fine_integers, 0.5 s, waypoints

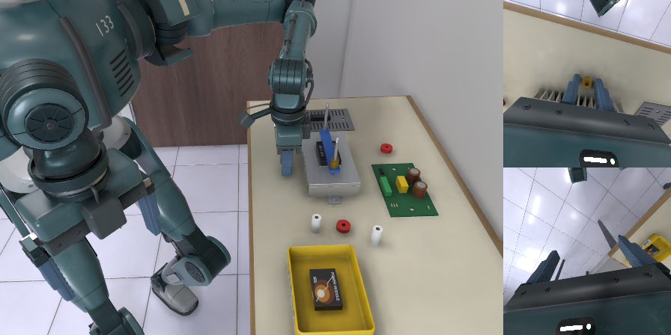R 391 -144 946, 0 0 -100, 0 100 0, 110. L 329 275 775, 0 0 -100, -68 73 0, 28. Base. Camera 710 -232 1325, -52 54 -66, 74 67 -3
39060,-14420,94594,-1,31409,57,11000,32905,27474,77462,-11515,29175,5,2788,0,0,0

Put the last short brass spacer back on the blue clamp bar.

39061,-14422,94592,-1,31410,57,11000,32910,27481,77658,-11516,29171,-1,887,-3,1,0
